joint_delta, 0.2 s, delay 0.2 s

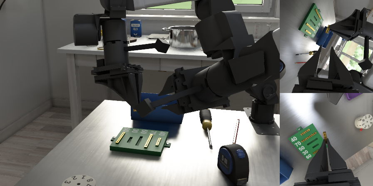R joints 21 36 61 82 68 47, 400 -65 126, -12 36 -93, 44 85 27, 5. L joints 48 -14 137 -3 77 -94, 337 -6 158, 39 -78 -49, 27 -41 87, 24. Camera 320 600 375, 10 -94 -32, -99 -11 0

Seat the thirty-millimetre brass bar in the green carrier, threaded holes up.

R516502481478571431495 L526454501549519668500
